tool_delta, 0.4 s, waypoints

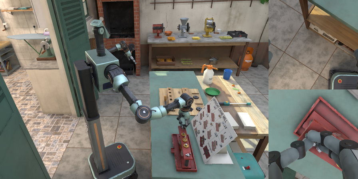R 321 958 1002, -1 100 0, 60 1 -80, 0, tips 0 -8 142, 12 -1 143, -12 15 148. L -50 847 1967, 39 90 20, 45 0 -89, 126, tips 0 75 145, 12 -74 147, -12 -74 147. Base. Camera 1100, -2 53 85, 100 4 0

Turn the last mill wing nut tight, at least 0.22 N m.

R498500503499500508500t500519489i500490494m500472486 L500500500 B500501500
